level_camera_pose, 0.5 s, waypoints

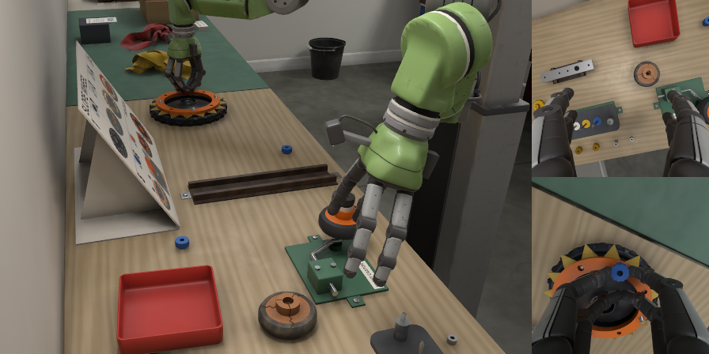R -220 564 1569, 0 100 1, 75 0 66, 19, tips 19 -18 146, 18 17 146, -18 6 142, -18 -4 142. L 118 407 590, -31 95 -8, -2 8 100, 126, tips 18 74 147, 18 -74 147, -18 -74 147, -18 74 147. Base. Camera 1438, 1 48 88, 100 -1 0
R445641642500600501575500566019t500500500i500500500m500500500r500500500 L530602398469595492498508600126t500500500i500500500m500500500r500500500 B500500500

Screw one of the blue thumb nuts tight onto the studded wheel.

R440641641500600500594500466004t500517494i500475489m500489495r500510495
